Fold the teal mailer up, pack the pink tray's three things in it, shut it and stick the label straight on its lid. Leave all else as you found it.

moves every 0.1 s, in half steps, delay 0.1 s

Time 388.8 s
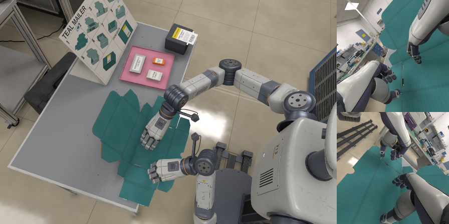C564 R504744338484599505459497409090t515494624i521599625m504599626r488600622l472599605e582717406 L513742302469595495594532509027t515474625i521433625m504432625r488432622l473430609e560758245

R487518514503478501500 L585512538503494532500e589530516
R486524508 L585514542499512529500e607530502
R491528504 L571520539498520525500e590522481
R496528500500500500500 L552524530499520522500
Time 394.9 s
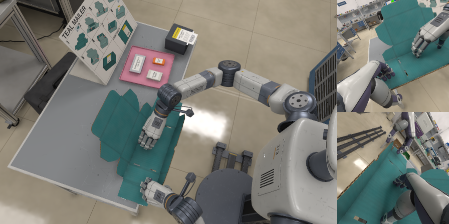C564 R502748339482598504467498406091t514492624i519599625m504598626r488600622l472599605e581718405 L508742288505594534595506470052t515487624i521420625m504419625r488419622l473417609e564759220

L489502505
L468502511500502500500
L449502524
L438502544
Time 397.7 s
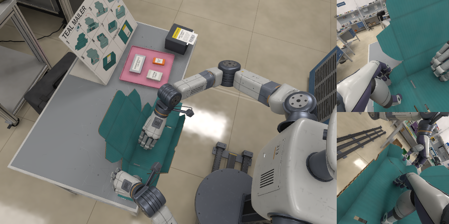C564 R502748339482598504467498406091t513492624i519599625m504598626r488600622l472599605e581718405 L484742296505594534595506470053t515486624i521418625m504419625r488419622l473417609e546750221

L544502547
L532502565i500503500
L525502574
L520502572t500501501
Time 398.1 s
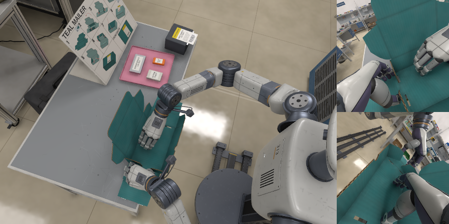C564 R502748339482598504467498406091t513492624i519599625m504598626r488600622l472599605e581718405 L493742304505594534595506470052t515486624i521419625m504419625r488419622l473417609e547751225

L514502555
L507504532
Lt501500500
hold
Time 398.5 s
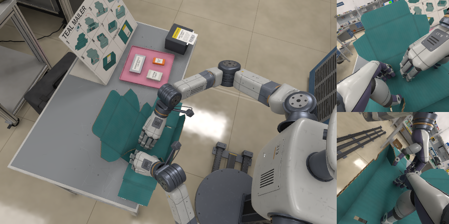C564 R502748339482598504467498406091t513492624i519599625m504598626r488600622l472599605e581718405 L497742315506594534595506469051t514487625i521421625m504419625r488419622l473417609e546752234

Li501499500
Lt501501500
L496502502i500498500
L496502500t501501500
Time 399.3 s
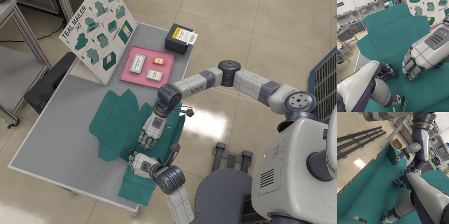C564 R502748339482598504467498406093t513492624i520601626m504601625r488603622l472601604e581718405 L495742309505594534595506469052t515487625i521420625m504419625r488419622l473417609e547752228

R502504504t502495498i502505498m500507499 L483498418508492494500
R502482506499502498500t503495499i501505499m500505500 L495494415518484490500i500501500
R507464501495512498500t503496499i501505498l500501500 L507490419524478490500
R514456496493526499500t501499500i500503499m500500501 L516488419526476489500t499500500
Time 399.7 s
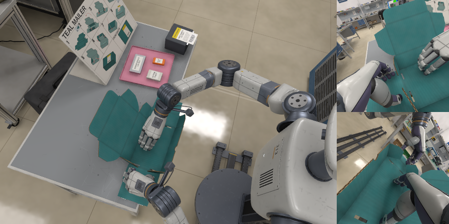C564 R502746340483598504466498406096t515487622i521605624m504608625r487607622l473602603e581717406 L492741293507591542597504476053t516487625i521419625m504419625r488419622l473417609e553754217

R519464494490536498500t499501500i500500501l499502499 L524492423528476488500
R517474495490540498500t499502501m500498500 L527500426529476488500
R518478497490540498500 L531508430529476488500
R519478494492540497500 L536512431529476486500
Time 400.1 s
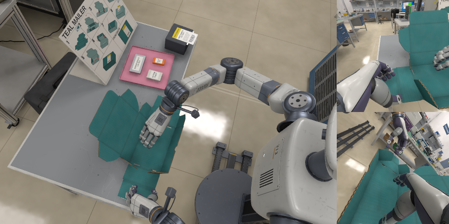C564 R505739339485599502445493417096t515487623i521606624m504606626r487607622l472605602e585717408 L497739279505580560600499493052t515487625i521420625m504419625r488419622l473417609e569758209

R520478496491540495500 L537514434529476486500
R519478494491540495500 L535520439528476488500
R519478494490540498500 L524538455520482491500
R519478494490540498500 L515558474513490495500
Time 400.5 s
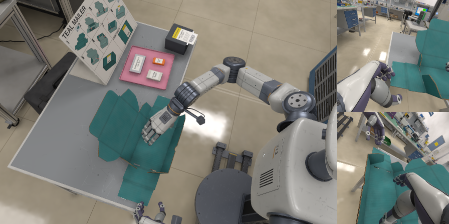C564 R509735337488599500424491436096t515488623i521606624m504606625r487607622l472605602e587717409 L504742266500567575599490509052t515487625i521420625m504419625r488419622l473417609e590760207

R520482496490538498500 L505566491
R520484496491538495500 L500564500501498497500
R522488495491540495500 L498542501
R521490493492540497500
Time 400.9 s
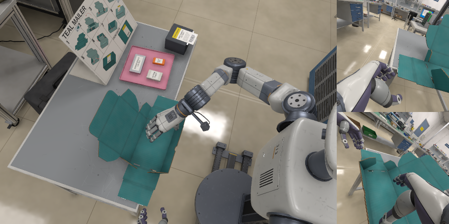C564 R513731337489599497411489456096t515488623i521606624m504606625r487607622l472605602e587718409 L505753265499564577599488511052t515487625i521420625m504419625r488419622l473417609e599760208

R523494492490540498500 L500504500
R523496492490540498500
R524500494491540495500
R524500494491540495500
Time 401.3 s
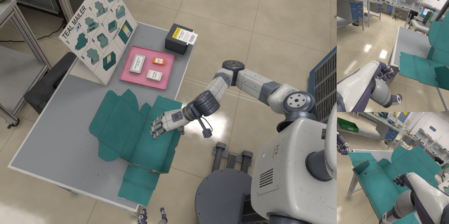C564 R517730335490599493402489483096t515488623i521606624m504606625r487607622l472605602e586721407 L505755265499564577599488512052t515487625i521420625m504419625r488419622l473417609e600760208

R524498494492540497500e482506484
R523500492492538497500e481508482
R519518494494532502500
R514544496497524508500
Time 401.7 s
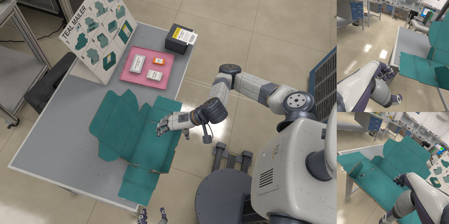C564 R523730334489599489401491514096t515488623i521606624m504606625r487607622l472605602e583724402 L505755265499564577599488512052t515487625i521420625m504419625r488419622l473417609e600760208

R504572500498514512500
R496592502501506513500
R493586503502500510500
R491570504
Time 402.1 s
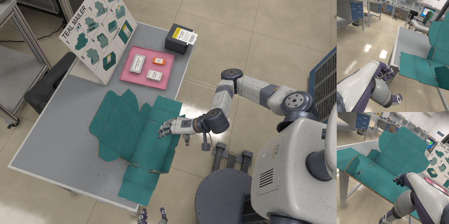C564 R523744334481598490404484523096t515488623i521606624m504606625r487607622l472605602e593732402 L505755265499564577599488512052t515487625i521420625m504419625r488419622l473417609e600760208

R493548503
R498538501
R502532499e507502501
hold
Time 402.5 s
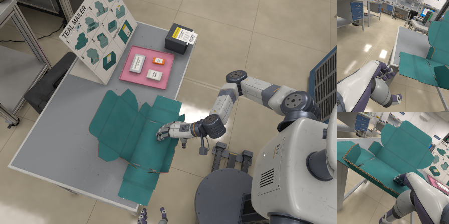C564 R522751334476597491405479523096t515488623i521606624m504609623r487607622l472605602e597734403 L505755264499564577599488512052t515487625i521420625m504419625r488419622l473417609e600760208

hold
Rm500496503
R496522502m500495504r500499500
R494518502496500486500t500510501i500484501m500484502r500489500l501492504
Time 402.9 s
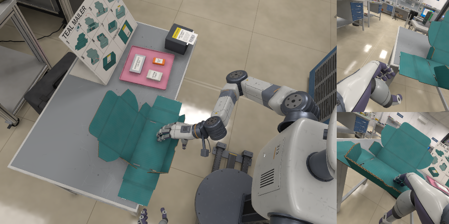C564 R522751334474596492405477523096t515488623i521606624m504609623r487607622l472605602e597734403 L505755265499564577599488512052t515487625i521420625m504419625r488419622l473417609e600760208

R492510501497500482500t500511501i500483502r500488500l501491505
R492504501496498480500t500514501i500485501r500488500
R496504500494498481500t500512500i500486501m499484502r500487500l500494503
R497506499495498483500t500512500i500487500m500485502r500487500l500491503
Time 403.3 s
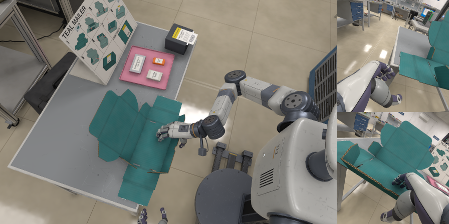C564 R520750334479597491404481523081t515501625i521591625m504603624r488597621l473596607e594732403 L505755265499564577599488512052t515487625i521420625m504419625r488419622l473417609e600761208

R497508499495500483500t500511500i500488500r500487501l500490502
R497510499495500483500t500510500i500490500m500486501r500487501l500488501
R497510499495500483500t500504500i500495500r500488500l500495500
R497512499495500483500t500497500i500496500m500487500l500495500
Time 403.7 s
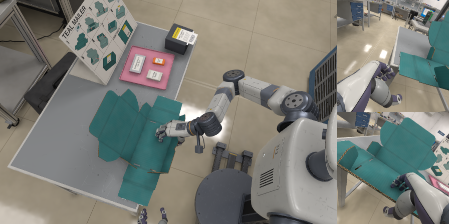C564 R519749335485598489404488523058t515514625i521579626m504597625r488587622l473582609e591731402 L505755265499564577599488512052t515487625i521420625m504419625r488419622l473417609e600761208

R497512499495500483500m500488500r500495500l500497500
R497512499495498483500m500487501r500495500
R498512501496498484500m500487501r500495500
R497512499496500486500m500487501
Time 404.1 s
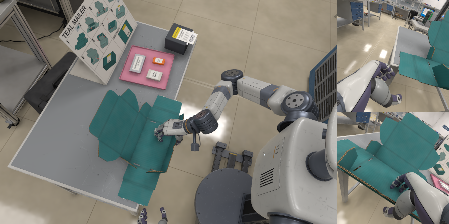C564 R518748335491599488403494523059t515510625i521576626m504593624r488580621l473579609e589730401 L505755265499564577599488512052t515487625i521420625m504419625r488419622l473417609e600761208

R497514499497500488500
R497516499m500487501
R498516501
R497516499m500488501
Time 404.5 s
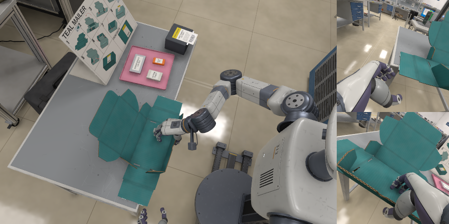C564 R517748335493599488403496523058t515510625i521576626m504589625r488577621l473579609e588729401 L505755265499564577599488512052t515487625i521420625m504419625r488419622l473417609e600761208

R497516499t500506500i500497500m499499501r500499500
R497520499t501520498i499490498m499496500
R497526499t502532494i499484497m500494500
R498530501t502532492i499484496m500492500
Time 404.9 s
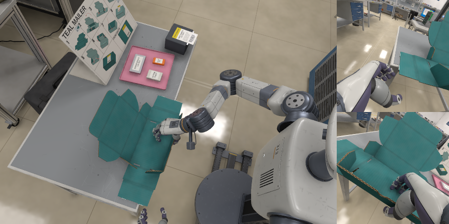C564 R516748335493599488403496523045t515518624i521570625m504586624r488577621l473579609e587730401 L505755265499564577599488512052t515487625i521420625m504419625r488419622l473417609e600760208

R498528501t502528492m500490500r500499500l500498500
R496528502t501521495i500496500r500493501l500494500
Rt500512498i500503502m500491501
Rt500508499i501506503m500493502
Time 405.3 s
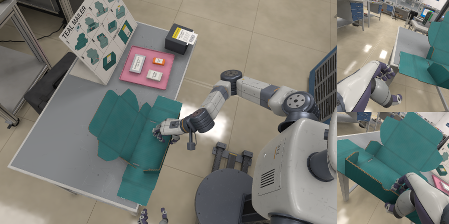C564 R516748335492599488403495523034t516521624i520557622m504584623r488577621l472575609e587730401 L505755264499564577599488512052t515487625i521420625m504419625r488419622l473417609e600760208

Rt500503500i501508502m500497502r500494500 L495504504
Rt499502499i500506501m500499501 L497506519500502500500
Rt499502499i500505500 L500508535
Rt499502500 L499498539500502500500
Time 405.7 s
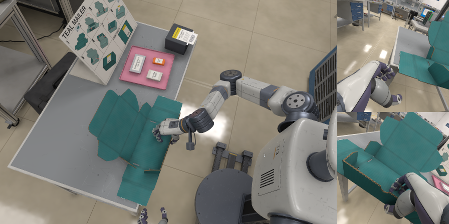C564 R515748335493599489403495523041t516517624i521566625m504581624r488575621l472573609e587729401 L505755266499564577599488511052t515487625i521420625m504419625r488419622l473417609e600761210

Ri500502501m500501502 L498484531500502500500
Rt499503500 L497464519499504507500
L497450512498504516500
Rt500503500i500501500 L492452512498506527500
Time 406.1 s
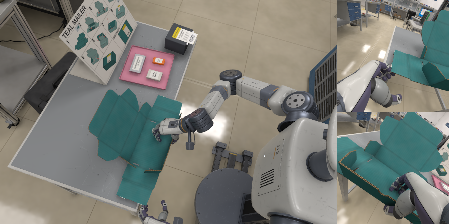C564 R515748336492599489403495523044t516515624i521568625m504580623r488574621l472573609e587729401 L505751272499564577599491509052t515487625i521420625m504419625r488419622l473417609e596762212

Rt500502500m500502502 L489466515499508533500
L480476519499510538500i500499500
L469478524499508538500
L449476534498508536500
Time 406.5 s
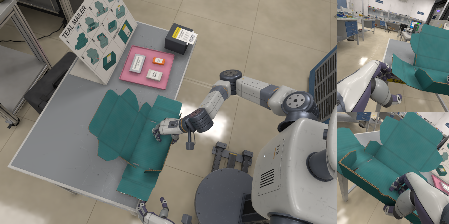C564 R515748336492599488403495523044t516515624i521568625m504580623r488574621l472573609e587730401 L503744275488563576599514504052t515487625i521420625m504419625r488419622l473417609e596762211

L435474543498506531500e447508529
L438462548499504522500
L454448550501502513500
L471436554
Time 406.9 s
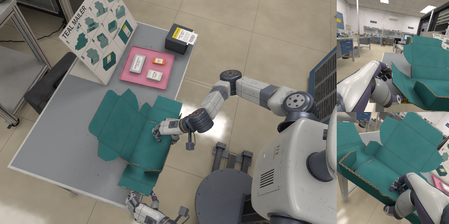C564 R515748336492599489403495523044t516515624i521568625m504580623r488574621l472573609e587730401 L492737283479561576594533500052t515487625i521420625m504419625r488419622l473417609e584763218

L482436560e422494531
Rt499503500 L492448573500500500500e426488520
L497464584t502499500e436488523
L499484594t503499500e450490530
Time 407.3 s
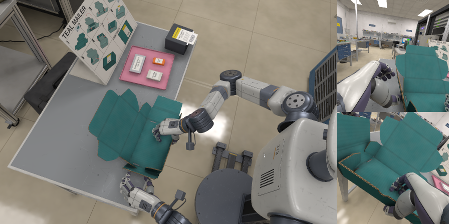C564 R515748336492599489403495523044t516515624i521568625m504580623r488574621l472573609e587730401 L489726293478560577594534499053t513487624i521420625m504419625r488419622l473417609e573762222

L497500595e456490523
L493524581t503499500e472492512
L490544563e497500512
L487546536t503501500e510506509
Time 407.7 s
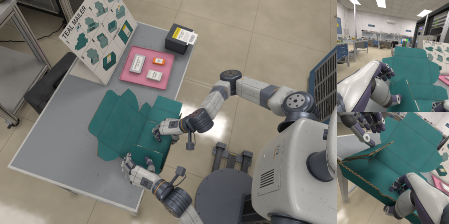C564 R515748336492599489403495523044t515515625i521568625m504580623r488574621l472573609e587729401 L488725311478560577594534499050t515485624i521420625m504419625r488419622l473417609e563760227

L486538513
Rt500502500 L479528492t498505500
L475522478t494506501
L478516479t491506501
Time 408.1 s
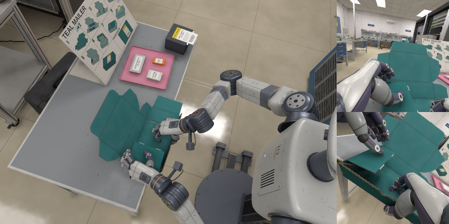C564 R515748336492599489403495523044t516515625i521569625m504581624r488575621l472573609e587730401 L487729313479560577594534499050t525484624i521420625m504419625r488419622l473417609e563760226

hold
Lt488506500
Lt487506500
Lt485506500
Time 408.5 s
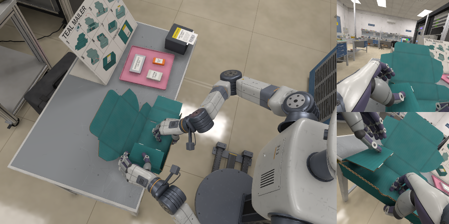C564 R515748336492599489403495523044t516515625i521569625m504581624r488575621l472573609e587730401 L485729311479559578594534500051t526485624i521420625m504419625r488419622l473417609e563759225

R503526501 Lt483507500
R506512499t499498500i500505501m500504502r500501501l500504501 Lt482507500
R511492495496500491500t499492500i500515501m500508502r500509501l500510501 Lt480507499
R512468482500496500500t499487500i500521500m499510501r500515500l500516499 Lt478507499
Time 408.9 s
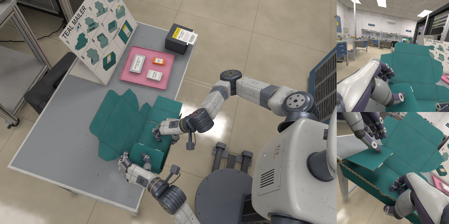C564 R516748335494599488403496523048t515515625i521572626m505583624r488576622l472576610e587729401 L485729311479559578594534500051t525486624i521420625m504419625r488419622l473417609e563759225

R508444468505492513500t500488500i500518499m499508500r500514500l500516497 Lt477506499
R504430457511488521500i500510499m500504500r500510499 Lt475506498
R500432450512484523500e452476479 Lt474506498
R488438446515482524500 Lt474506497
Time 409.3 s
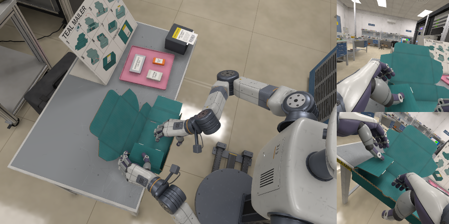C564 R517737329485599492402486517075t515502625i521592625m504592625r488592622l472593607e579727397 L485728312479559578594534500051t521486625i521420625m504419625r488419622l473417609e563759225

R479452446514482522500 Lt474506497
R473474442511484517500 Lt474506496
R473498442509488511500
R478516453506492508500 Lt475507496
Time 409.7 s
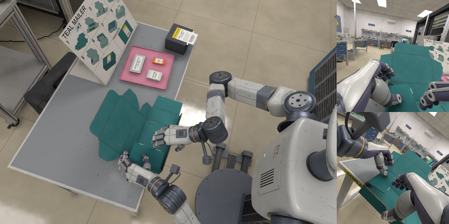C564 R514728318471596499404472503076t515501625i521592625m504592625r488593621l472594607e570724390 L485728312479559578594534500051t517485624i521420625m504419625r488419622l473417609e563759225

R484524468504496505500
R490530482 Lt476508496
R494534492e506510498
R497526497
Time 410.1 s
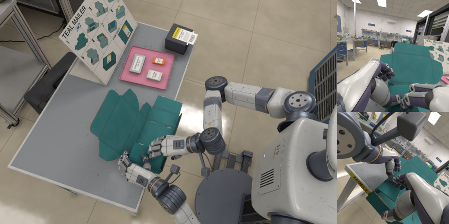C564 R511732312469595501405469500076t515501625i521592625m504592625r488593621l472594607e569726387 L485728312479559578594534500050t514485624i521420625m504419625r488419622l473417609e563759225

Lt478509496
hold
Lt480510497
Lt481511497
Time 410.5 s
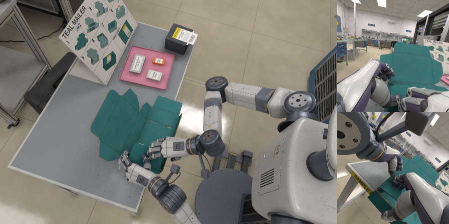C564 R511734312467594501406467500077t515501625i521592625m504593625r488593621l472594607e570726387 L485728312479559578594534500050t513485623i521420625m504419625r488419622l473417609e563759225

Rm500498501 L495518489
L502502480496500502500t482511498
L505492470498504501500t483511498
L501492461498510496500t488510498
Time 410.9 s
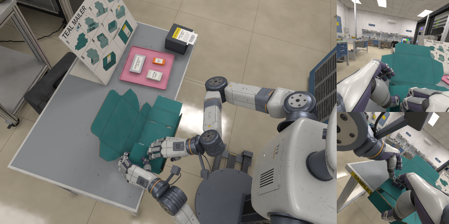C564 R511734312467594501406467500076t515501625i521592625m503593625r488593621l472594607e570726387 L486726309479559578594534500054t504489623i521420625m504419625r488419622l473417609e562759223

L489498448499516492500
Rm501498501 L479506431499524487500t507499501
L473516431498530486500t515493502
R498512501 L471526447498534486500t515492502
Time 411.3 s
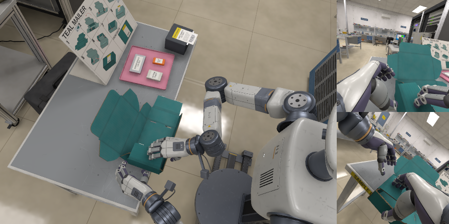C564 R511733312467594501406467500076t515501625i521592625m504592625r488593621l472594607e570726387 L484727297496561579595526485058t505493623i521419625m504419625r488419622l473417609e557752206

L472534470496536486500t510494501
L474542485497538488500
L474542496497538488500
L472544501495538489500
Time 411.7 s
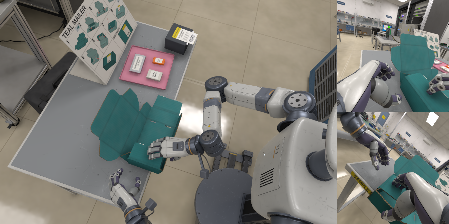C564 R511734312467594501406467500076t515501625i521592625m504593625r488593621l472594607e570726387 L480735293521562575590518461053t515487624i521419625m504419625r488419622l473417609e549743198

L464540513496538491500
Rm500498502 L453536533499536492500
L449530550499530492500
L461522556498522494500
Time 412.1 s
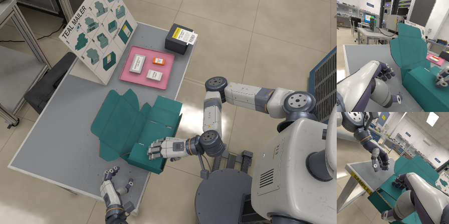C564 R511734312467594501406467500076t515501625i521592625m504592626r488593621l472594607e570726387 L472742298542561567579512439052t515487624i521419625m504419625r488419622l473417609e537739209

L480514556498514496500
L499506555
L508502544500502500500
Rm501499500 L506500524
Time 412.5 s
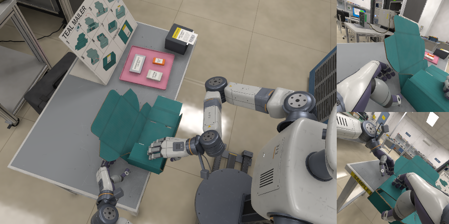C564 R511734312467594501406467500076t515501625i521592625m504592626r488593621l472594607e570726387 L471743308548561563575510434052t515487624i521419625m504419625r488419622l473417609e532738219

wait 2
R498510501
hold
L498502501
hold
L500502500
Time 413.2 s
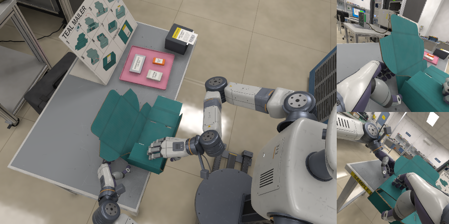C564 R511734312467594501406467500076t515501625i521592625m504592625r488593621l472594607e570726387 L472743309547561563575510434052t515487624i521419625m504419625r488419622l473417609e532738219

L500502500
hold
hold
R493510503498508494500 L514498498496492495500
R486508504497514493500 L528496495492486491500
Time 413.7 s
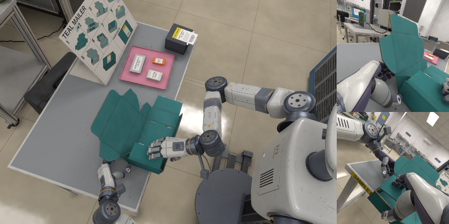C564 R511734312467594501406467502076t515501625i521592625m505592625r488593621l472594607e569726387 L473743309547561564576509435052t515487624i521419625m504419625r488419622l473417609e533738218

R482508503497520493500 L538494493490482487500
R480508504497520493500m500498501 L538492493489482485500
R480508509495520493500m499500501 L542492495491482484500i500504500
R482508508495518493500 L539494494492484486500
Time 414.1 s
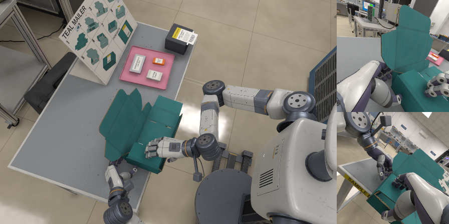C564 R507734313470595503406470515075t515501625i521592625m505591625r488593621l472594607e567727382 L480741308544561565584498446054t515487624i521416625m504419625r488419622l473417609e537740211

R490508507496512495500 L525498498494490492500i500506500
Rm499501501 L511500500i500507500
Rt501503500 L503502501i500508500
R499504503499502498500 Lt500499500i500503500r500503500l500503500
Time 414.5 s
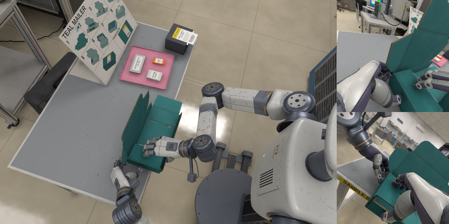C564 R506735313471596502406472520078t515499624i521592625m504592626r488593621l472594607e566728381 L483740307543561566586493450054t515487624i521417625m504419625r488419622l473417609e538740209

Rt501504500m499501500 Lt500494500i500503500m500502500r500504500l500504500
Lt501490499i500504500m500503500
R498500501t501504501
R496492502t501504501 Lt501495500r500502500l500501500
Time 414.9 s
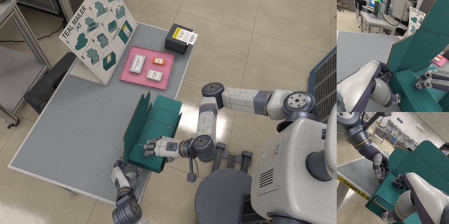C564 R506735313472596502406472520078t515500624i521592625m504593626r488593621l472594607e566728381 L483740307543561566586493450048t514482624i521417626m504420625r488423622l473421609e538740209

R497498503499502498500t501504501 L501502502500500500500t501499500i499503500
R498516505496502495500t501504500 Lt501502501m500501500
R499534507492502492500t501504500 Lt501503500i500501500
R499540509490500491500e521514515 Lt501503500
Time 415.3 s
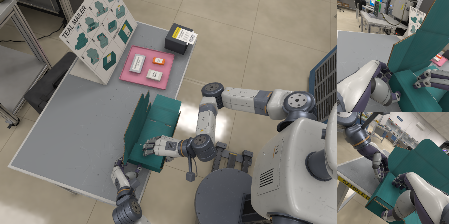C564 R506736313473596501406474521076t515502624i521592625m504593626r488593621l472594607e566728381 L483740307543561566586493450046t515481624i521418626m504420625r488425622l473422609e538740209

R499536509491500493500m500500499 Lt501503500
R500524504495500493500 Lt500502500i500501500
Ri500497501 Lt500502500
Rt500501500i501496501
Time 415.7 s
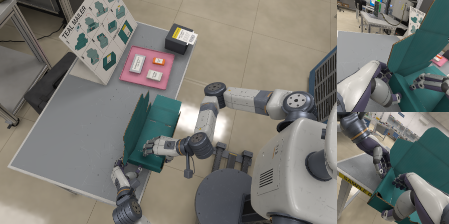C564 R506741315477597497405478523076t516503624i520595625m503593625r488593621l472594607e570730383 L483741308543561566586493450050t515484624i521417626m504420625r488425622l473422609e538740209

hold
R500506500497500499500t499500500i501495500 Lt500503501i500503500m500499500r500494500l500495500
R503516497487498499500
R505528496474498496500t499499500 Lt500502500i500504500
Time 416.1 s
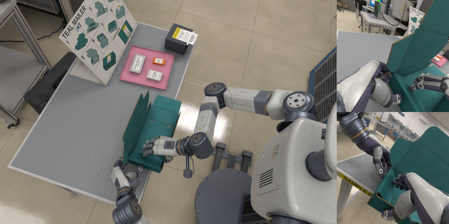C564 R506742314477597493405479523075t515503624i521593625m503593625r488593621l472594607e571731383 L483741308543561566586493450052t515486625i521418626m504420625r488420622l472418609e538740209

R507534495465496493500i501496501 Ll500499500
R504530494465496489500t500499500
R503520486482498484500t500499500 L501500502t501499500
R501512478502500480500 L500500504
